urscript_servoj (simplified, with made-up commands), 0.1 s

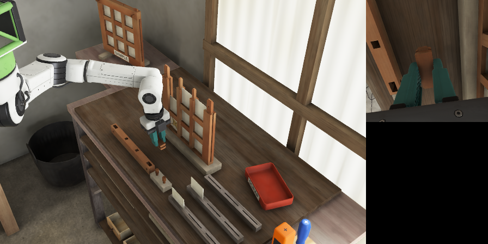R joints -33 71 98 92 -67 -79 51, 788 -151 940, 8 -4 -100, 91 -40 9, 21. Torso joints 548. Base. Camera -144 -819 1980, 66 40 -64, 51 -86 0
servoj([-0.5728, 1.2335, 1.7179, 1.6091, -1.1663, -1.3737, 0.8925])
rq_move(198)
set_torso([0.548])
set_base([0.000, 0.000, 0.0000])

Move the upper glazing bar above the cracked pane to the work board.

servoj([-0.5276, 1.1918, 1.7328, 1.5003, -1.1947, -1.3877, 0.9467])
rq_move(210)
